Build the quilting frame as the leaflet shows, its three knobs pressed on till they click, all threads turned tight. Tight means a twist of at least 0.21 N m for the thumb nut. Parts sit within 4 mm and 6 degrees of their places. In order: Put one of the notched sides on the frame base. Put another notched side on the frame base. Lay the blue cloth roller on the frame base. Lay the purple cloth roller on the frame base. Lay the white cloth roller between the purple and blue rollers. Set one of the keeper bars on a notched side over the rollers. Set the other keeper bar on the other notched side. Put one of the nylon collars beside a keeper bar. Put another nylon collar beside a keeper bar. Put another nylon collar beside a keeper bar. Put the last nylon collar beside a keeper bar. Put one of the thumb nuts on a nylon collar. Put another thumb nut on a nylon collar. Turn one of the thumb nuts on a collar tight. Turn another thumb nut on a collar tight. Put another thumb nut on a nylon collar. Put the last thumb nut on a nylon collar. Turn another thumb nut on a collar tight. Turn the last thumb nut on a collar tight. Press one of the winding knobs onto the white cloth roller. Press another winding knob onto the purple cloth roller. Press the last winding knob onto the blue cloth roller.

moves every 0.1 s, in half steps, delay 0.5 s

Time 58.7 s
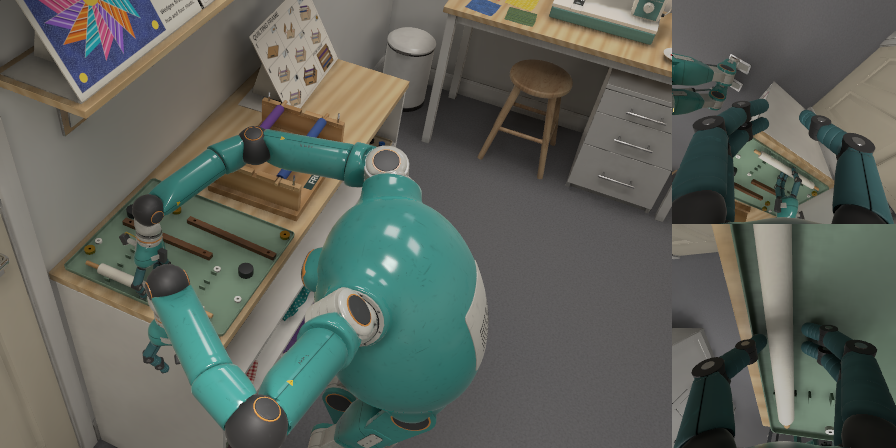C544 R415846538494599488542514590038t500472646i512527647m488527647e475775592 L448796449500600500403500474033t500526645i512475646m488475646e490745388

Ri500494500m500495500
R500500500i500494500m500495500
Ri500499499m500495500
Rm500495500
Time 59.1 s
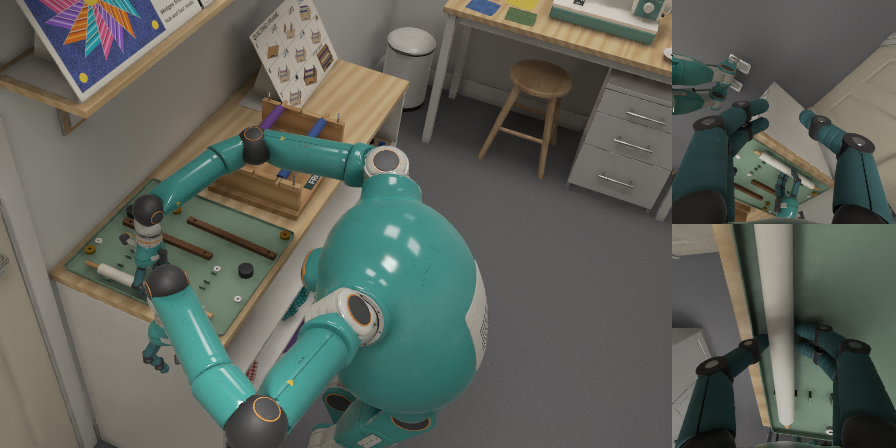C544 R415846538494599488542514590029t500475646i512520647m488521647e475775592 L448797449500600500403500474033t500526645i512475646m488475646e490745388

Rt500506498i500494498m500497499
Rt500516495i500486496m500490496
Rt500525490i500480492m500483492
Rt500527489i500479491m500481491
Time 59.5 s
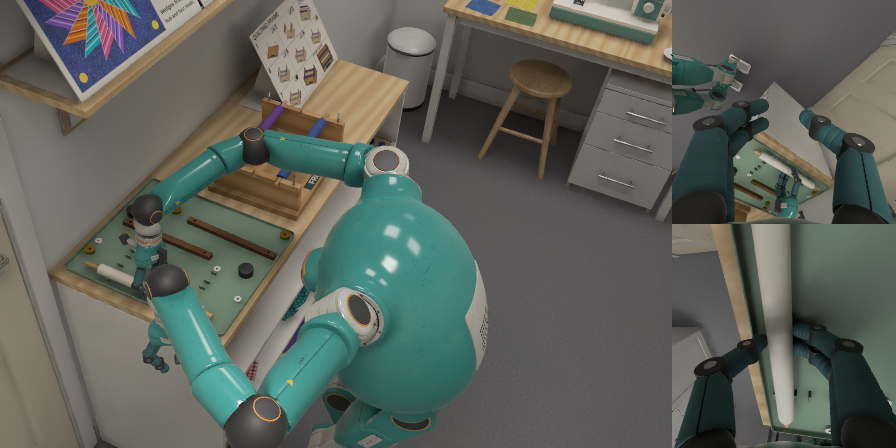C544 R415846538495599487542514590025t500473646i512516648m488516647e475775592 L448797449500600500403500474033t500526645i512475646m488475646e490745388

R500496500i500479491
R500472500
R500442500
R501414502
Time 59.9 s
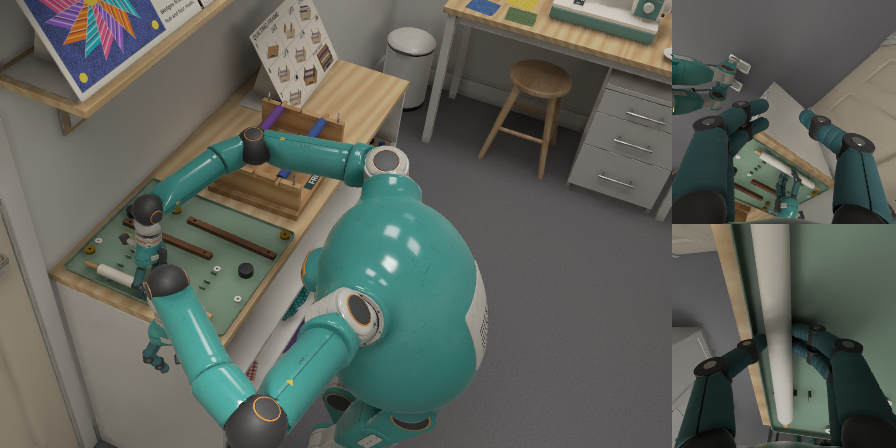C544 R415846538495599487542514590022t500475645i512514647m488514647e475775592 L448797449500600500403500474033t500526645i512475646m488475646e490745388

R506400506500502500500
R514396522500508500500
R527406540502514499500
R539428565502522499500
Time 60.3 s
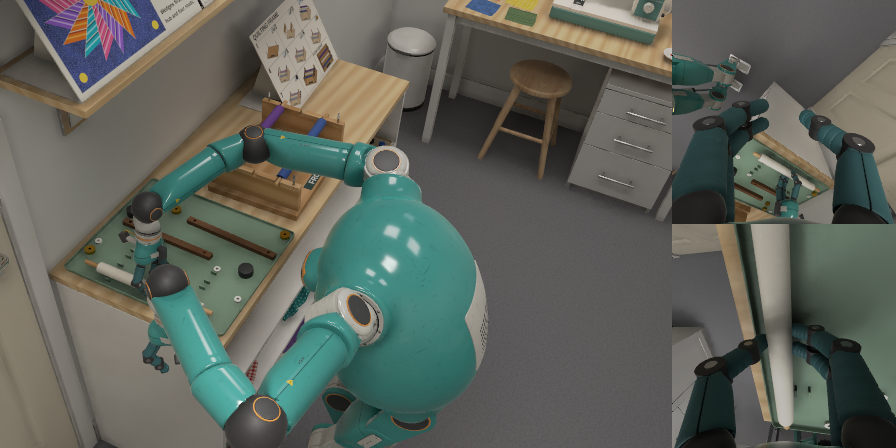C544 R415838538495599487542514590021t500475645i512514647m488514646e475771592 L448796449500600500403500474033t500526645i512475646m488475646e490745388

R549454580502528499500
R554476591502532496500
R556488595502532496500e558478579
R556494595502532496500
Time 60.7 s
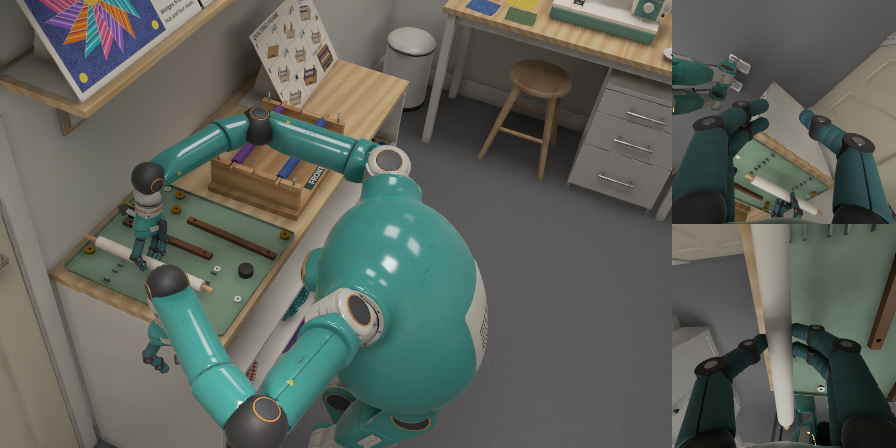C544 R418819543493599488547514587021t500475645i512514647m488514646e478760599 L448797449500600500403500474033t500526645i512475646m488475646e490745388

R556492595502534496500
R558494594502534496500
R556492595502532496500
R556494595502532496500
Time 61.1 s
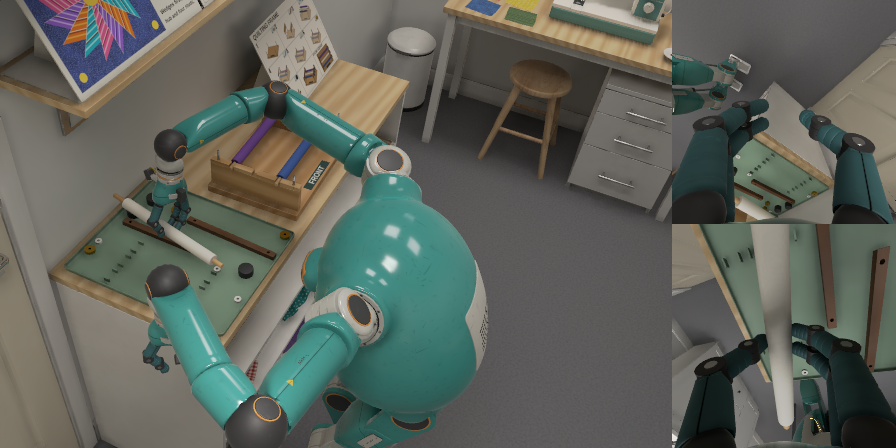C544 R429812562492599491566512575021t500475645i512514647m488514646e489754617 L448797449500600500403500474033t500526645i512475646m488475646e490745388

R556494595502534496500
R556492595502534496500e579488543
R555492593501532497500e582490536
R556492595501532497500e584494533
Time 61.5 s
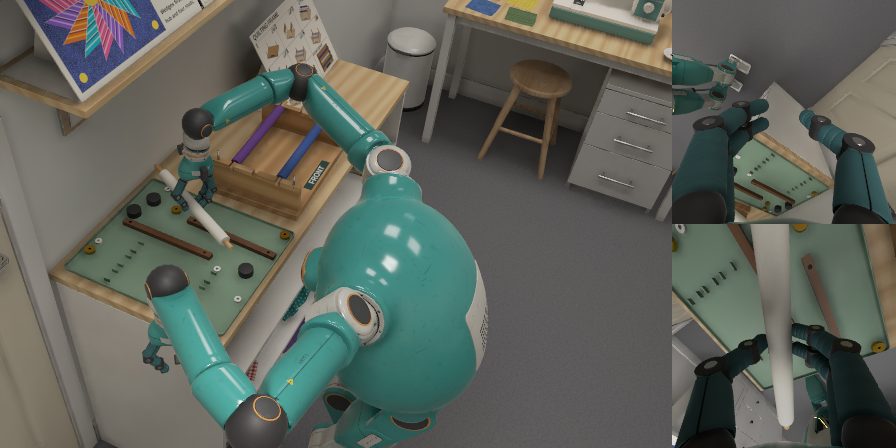C544 R441811583492600495582510556021t500475645i512514647m488514646e504751632 L448797449500600500403500474033t500526645i512475646m488475646e490744388

R558492594501534494500e580496526
R558494594501534494500e575496519
R555496593501532497500
R553494594501532497500
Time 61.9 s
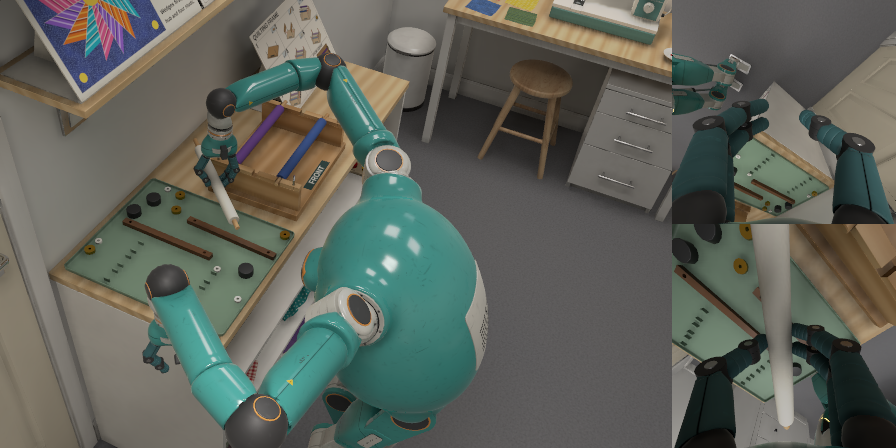C544 R454809604493600498594507534021t500475645i512514647m488514646e522750642 L448797449500600500403500474033t500526645i512475646m488475646e490745388

R556492595499534496500
R557492596499534496500
R556492595501532497500
R556492595502532496500
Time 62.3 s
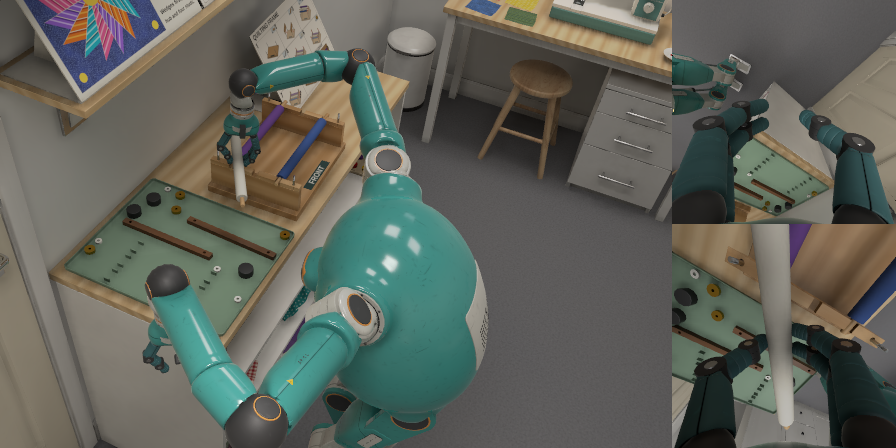C544 R466808624495600499599505509021t500475645i512514647m488514646e540749647 L448797449500600500403500474033t500526645i512475646m488475646e490744388

R554498591501532497500
R546522580501528497500
R539544565501524497500
R523554538501514497500
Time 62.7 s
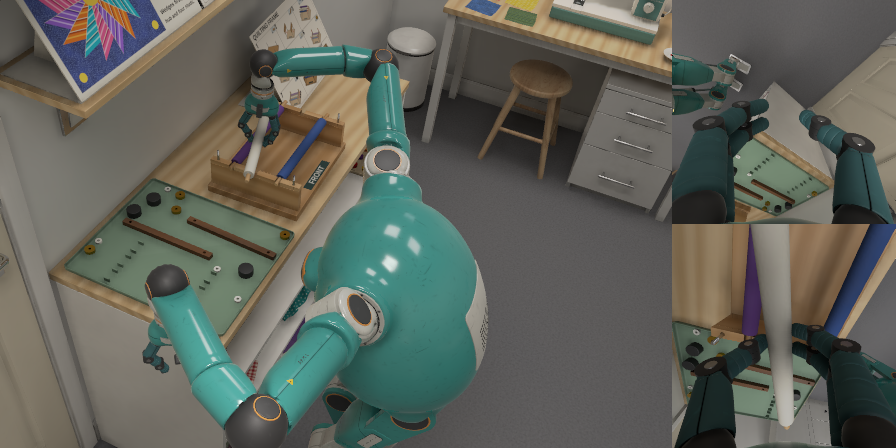C544 R478806646498600500599502484021t500475645i512514647m488514646e554749648 L448797449500600500403500474033t500526645i512475646m488475646e490744388

R506550513
R499530498
hold
hold
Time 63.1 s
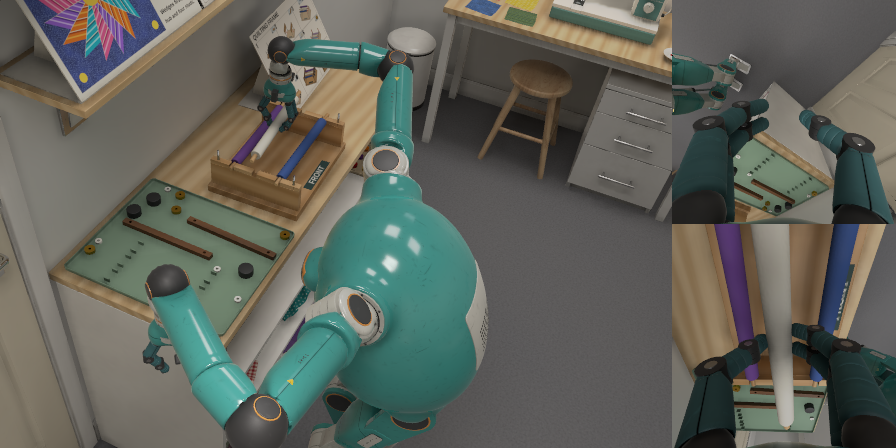C544 R489811663500600500593500463021t500475645i512514647m488514646e561749648 L448797449500600500403500474033t500526645i512475646m488475646e490744388

hold
R502504499
R503510498503500501500
R502514496
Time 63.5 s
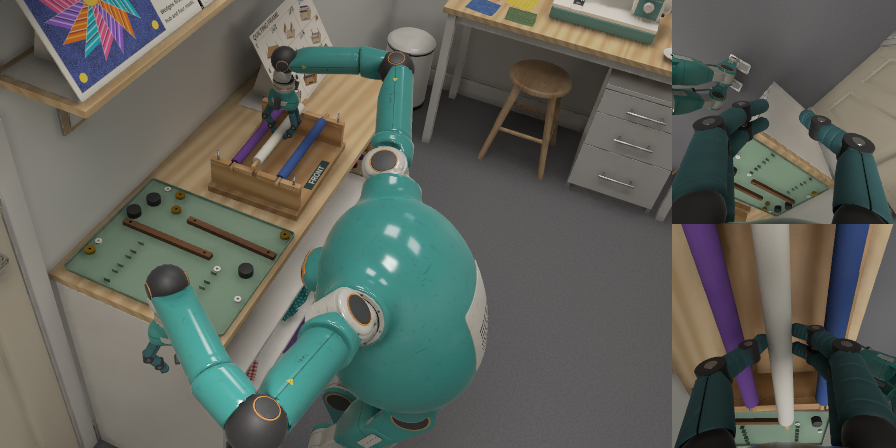C544 R490817664501600500592499461021t500475645i512514647m488514646e561750648 L448797449500600500403500474033t500526645i512475646m488475646e490744388

R502514496
R502516499500502500500
R500518500
R500520500
